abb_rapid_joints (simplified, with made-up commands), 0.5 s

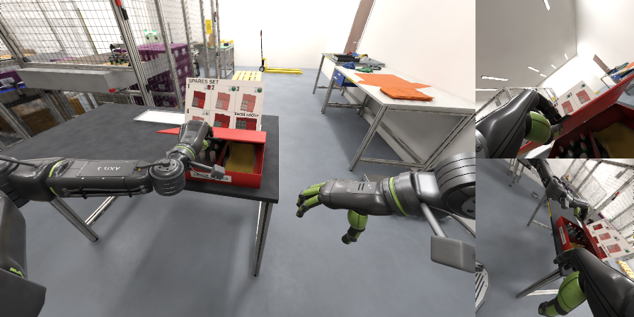R joints 80 63 -61 135 95 -66 9, 343 -119 154, 3 8 -100, 43 90 9, 82, tips 15 -1 124, 21 95 126, 4 95 125, -12 96 122, -28 96 106. L joints 92 60 -99 130 -8 -72 98, 555 209 205, 81 2 -59, -59 -2 -81, 3, tips 15 -35 124, 21 -54 125, 4 -53 124, -12 -53 122, -28 -61 109. Torso joints 361. Base. Head 12 38. Camera 107 18 492, 77 16 -62, 21 -98 0
T_ROB_R: MoveAbsJ [79.9,62.9,-61.1,134.8,95.1,-65.7,8.5], v10, fine, tool0;
T_ROB_R: g_MoveTo 81.8;
T_ROB_R: Set_thumb [14.8,-1.5,124.3];
T_ROB_R: Set_index [21.1,95.3,125.8];
T_ROB_R: Set_middle [4.2,95.3,125.1];
T_ROB_R: Set_ring [-12.4,96.0,121.7];
T_ROB_R: Set_little [-27.9,96.4,106.4];
T_ROB_L: MoveAbsJ [91.5,60.2,-99.3,129.8,-8.0,-71.7,97.6], v10, fine, tool0;
T_ROB_L: g_MoveTo 3.0;
T_ROB_L: Set_thumb [15.3,-35.3,124.2];
T_ROB_L: Set_index [20.7,-53.6,125.2];
T_ROB_L: Set_middle [4.5,-52.9,124.3];
T_ROB_L: Set_ring [-12.1,-53.0,121.6];
T_ROB_L: Set_little [-27.9,-61.1,109.0];
Set_torso [360.8];
Set_base [0.0,0.0,0.0];
Set_head [12.1,38.1];

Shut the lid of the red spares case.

T_ROB_R: Set_thumb [14.6,-1.4,124.3];
T_ROB_R: Set_index [21.0,95.5,125.8];
T_ROB_R: Set_middle [4.2,95.4,125.1];
T_ROB_R: Set_ring [-12.3,96.3,121.6];
T_ROB_R: Set_little [-27.9,96.6,106.8];
T_ROB_L: MoveAbsJ [81.2,59.9,-104.2,130.1,-27.6,-76.4,106.0], v150, fine, tool0;
T_ROB_L: g_MoveTo 0.0;
T_ROB_L: Set_thumb [15.7,-43.9,121.4];
T_ROB_L: Set_index [20.6,-52.7,124.6];
T_ROB_L: Set_middle [3.9,-50.3,123.2];
T_ROB_L: Set_ring [-12.7,-52.7,121.6];
T_ROB_L: Set_little [-27.8,-61.2,109.0];
Set_base [-0.2,0.0,0.0];
Set_head [12.0,38.2];
